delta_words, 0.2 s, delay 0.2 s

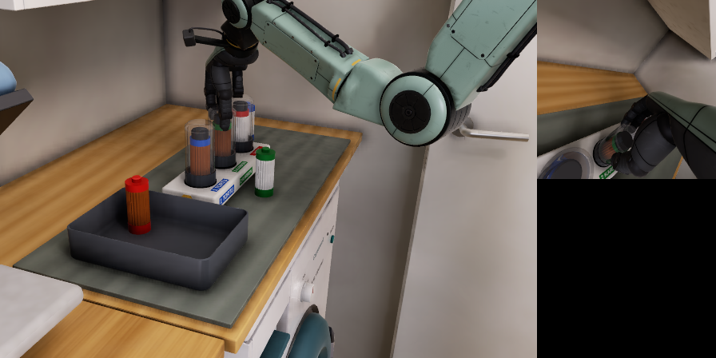R -81 324 1034, 1 100 0, -28 0 96, 50, tips 21 20 149, 31 89 150, 8 89 150, -14 51 68. Camera 474, 2 41 91, 100 -4 0

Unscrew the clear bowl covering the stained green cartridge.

R right 1 away 1 ccw 32 close 15t498509499i500498500m500498499r500501500
